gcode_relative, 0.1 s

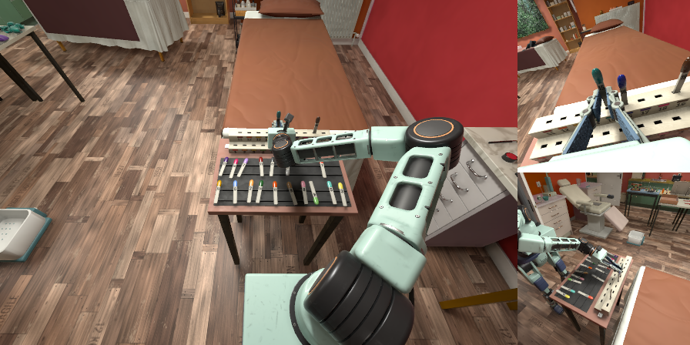R 696 56 124, 93 -1 -37, -1 -100 0, 13. Base. Camera -6 135 713, 61 0 -80, 0 -100 0

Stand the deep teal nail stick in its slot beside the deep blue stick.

G91 G1 X-0.5 Y-0.5 Z-2.6 A0.3 B0.0 C0.2 S8.1
